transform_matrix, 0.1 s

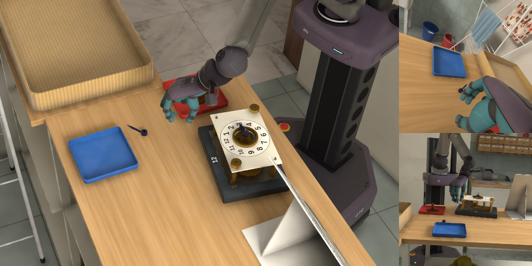R 643 -49 108, 1 -2 -100, 57 -82 2, 29, tips 15 25 125, 24 68 125, 6 68 125, -10 40 66, -22 39 59. Camera 1488 802 1363, -50 -46 -74, -71 70 4
matrix: 0.825 0.566 0.007 0.643 0.566 -0.825 -0.016 -0.049 -0.003 0.017 -1.000 0.108; gripper: 0.029; thumb: 0.015 0.025 0.125; index: 0.024 0.068 0.125; middle: 0.006 0.068 0.125; ring: -0.010 0.040 0.066; little: -0.022 0.039 0.059

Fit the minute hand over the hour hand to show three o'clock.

matrix: 0.910 0.414 0.004 0.667 0.414 -0.910 -0.008 -0.097 0.000 0.009 -1.000 0.076; thumb: 0.015 0.024 0.125; ring: -0.010 0.040 0.065; little: -0.021 0.039 0.059
